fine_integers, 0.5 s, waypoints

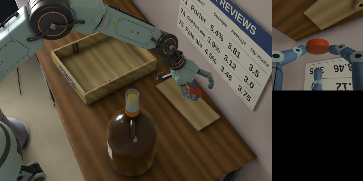R 677 -262 196, 46 -35 -82, 85 43 30, 55, tips 0 -33 147, 29 16 147, -35 20 146. Base. Camera 74 -729 1042, 38 53 -76, 83 -56 2
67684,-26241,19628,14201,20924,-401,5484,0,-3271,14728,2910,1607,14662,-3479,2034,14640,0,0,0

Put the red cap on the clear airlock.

55072,-26581,34613,14066,21163,-448,3967,0,-2757,14602,2372,868,14420,-3550,2019,14712,-4,0,0
